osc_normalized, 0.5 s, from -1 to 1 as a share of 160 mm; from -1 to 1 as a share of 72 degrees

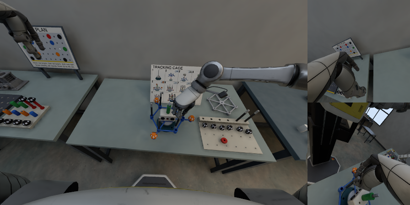R 434 -126 1033, 0 -2 -100, -45 89 -2, 2, tips 17 42 134, 25 63 134, 6 58 130, -11 43 72. L 503 419 1312, 0 0 -100, -87 -49 0, 35, tips 13 -16 134, 16 -87 136, 7 -47 80, -11 -43 71. Base. Camera 132 4 1485, 64 2 -77, 3 -100 0

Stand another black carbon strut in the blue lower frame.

[-0.003, 0.002, -0.015, 0.000, 0.000, 0.000, 1.00, 0.000, 0.000, 0.000, 0.000, 0.000, 0.000, 0.000, 0.000, 0.000, 0.000, 0.000, 0.000, -0.001, -0.002, 0.001, 0.000, 0.000, 0.000, 0.33, 0.000, 0.000, 0.000, 0.000, 0.000, 0.000, 0.000, 0.000, 0.000, 0.000, 0.000, 0.000, 0.000, 0.000, 0.000]
